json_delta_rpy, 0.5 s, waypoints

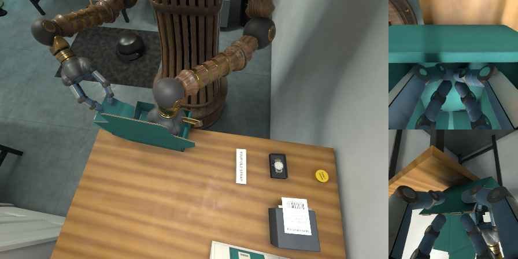R 567 -200 896, 49 57 -66, -23 81 54, 45, tips 0 -32 179, 34 -1 179, 0 32 179, -32 0 179. L 614 48 822, 0 -20 -98, 74 66 -13, 11, tips 0 14 177, 15 2 177, 0 -16 179, -17 0 179. Base. Camera 881 234 1531, -38 -10 -92, -17 98 -4

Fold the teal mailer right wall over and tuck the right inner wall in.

{"right": {"position": {"x": 12.4, "y": 41.6, "z": 31.9}, "rotation": {"roll": 2.0, "pitch": -1.5, "yaw": 22.3}, "thumb": {"thumb_x": 0.0, "thumb_y": 0.4, "thumb_z": 0.1}, "index": {"index_x": -2.5, "index_y": 2.0, "index_z": -1.1}, "middle": {"middle_x": -0.2, "middle_y": -0.1, "middle_z": -0.2}, "ring": {"ring_x": 0.2, "ring_y": 0.0, "ring_z": -0.2}}, "left": {"position": {"x": -1.3, "y": -1.8, "z": -16.9}, "rotation": {"roll": -0.6, "pitch": 0.8, "yaw": -0.2}, "grip": 0.18, "thumb": {"thumb_x": 0.0, "thumb_y": 24.1, "thumb_z": 9.0}, "index": {"index_x": 24.0, "index_y": 3.0, "index_z": 9.0}, "middle": {"middle_x": 0.2, "middle_y": -0.7, "middle_z": 0.0}, "ring": {"ring_x": -0.1, "ring_y": 0.0, "ring_z": 0.0}}, "base": {"forward": -0.1, "left": -0.1, "turn_left": 0.0}}
